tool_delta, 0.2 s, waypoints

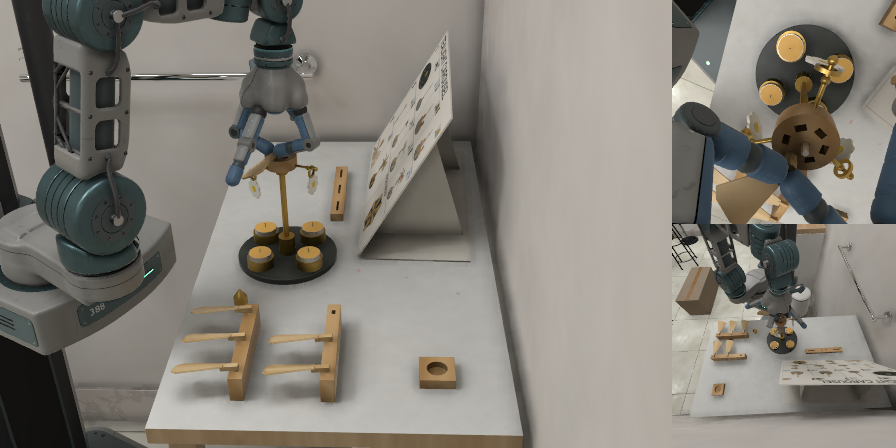R -118 611 1206, -6 99 -12, 91 0 -41, 0, tips 0 -10 126, 126 0 136, 0 10 126, -126 0 136. Base. Camera 803, -2 52 86, 100 3 0

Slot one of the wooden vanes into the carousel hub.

R501500507501502500499t500509492i500500500m500487485r499500500 B500500500
